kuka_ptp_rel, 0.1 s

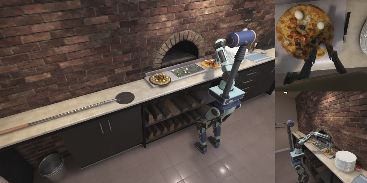R joints 9 51 -53 67 39 79 -68, 520 -356 63, -1 0 -100, 19 -98 0, 39. Torso joints 408. Base. Camera -863 1353 1030, 75 -28 -60, -38 -92 -5

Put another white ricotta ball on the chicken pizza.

PTP_REL {A1 -3.11, A2 -1.84, A3 -0.96, A4 2.66, A5 -0.62, A6 -0.41, A7 0.33}
GRIP(42.4)
